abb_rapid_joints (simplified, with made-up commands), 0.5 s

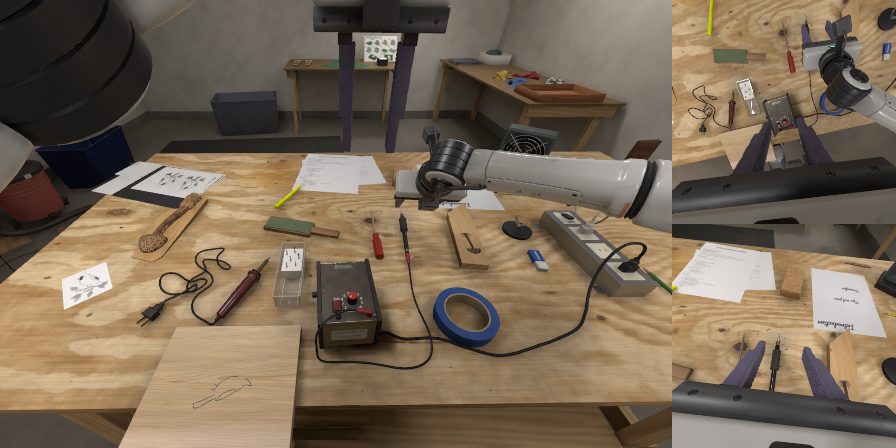R joints 95 31 -103 81 -125 59 70, 710 -192 90, 68 -7 -73, -10 -99 0, 65. L joints 121 -15 -88 28 -70 113 42, 503 -43 331, 0 0 -100, -8 -100 0, 46. Torso joints 390. Base. Head 0 39. Camera 155 0 470, 78 0 -63, 0 -100 0
T_ROB_R: MoveAbsJ [94.5,30.9,-103.5,80.6,-124.5,58.7,69.6], v10, fine, tool0;
T_ROB_R: g_MoveTo 64.8;
T_ROB_L: MoveAbsJ [120.9,-14.7,-88.3,27.9,-69.7,113.0,42.3], v10, fine, tool0;
T_ROB_L: g_MoveTo 45.6;
Set_torso [389.6];
Set_base [0.0,0.0,0.0];
Set_head [0.0,39.0];

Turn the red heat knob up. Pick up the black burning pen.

T_ROB_R: MoveAbsJ [94.4,29.2,-103.2,79.6,-124.6,59.3,70.1], v30, fine, tool0;
T_ROB_R: g_MoveTo 39.8;
T_ROB_L: MoveAbsJ [119.0,-8.7,-87.7,41.5,-68.8,109.5,49.5], v150, fine, tool0;
T_ROB_L: g_MoveTo 25.6;
Set_base [0.2,0.0,0.0];
Set_head [0.0,38.9];
